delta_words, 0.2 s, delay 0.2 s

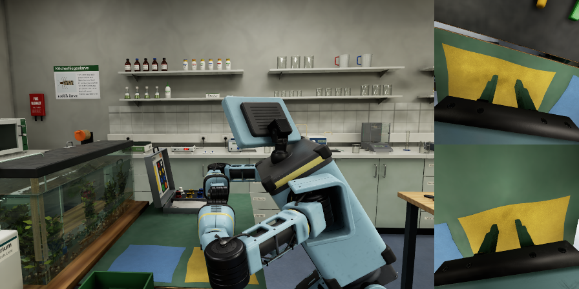R 4 543 1098, 0 100 -1, 100 0 -3, 37. L -5 543 918, -1 100 1, -100 -1 3, 37. Base. Camera 579, 0 12 99, 100 1 0

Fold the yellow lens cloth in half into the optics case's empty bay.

R down 20 L down 21 B500500500
